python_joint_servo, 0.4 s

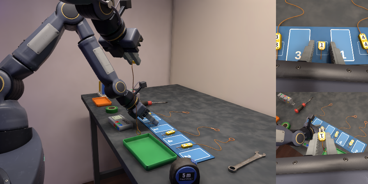R joints -64 16 -32 107 0 20 169, 472 49 1116, 59 49 -64, 65 -76 0, 15. L joints -8 46 -9 108 24 -23 147, 603 175 842, 73 -3 -68, -4 -100 0, 34. Torso joints 480. Camera 267 -542 1182, 33 91 -26, 94 -35 0
right.servo_j([-1.114, 0.282, -0.557, 1.867, -0.003, 0.356, 2.947])
right.gripper.move(0.015)
left.servo_j([-0.144, 0.797, -0.158, 1.892, 0.422, -0.398, 2.569])
left.gripper.move(0.034)
torso.move(0.480)

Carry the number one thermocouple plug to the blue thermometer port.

right.gripper.move(0.000)
left.servo_j([-0.139, 0.773, -0.152, 1.903, 0.407, -0.386, 2.562])
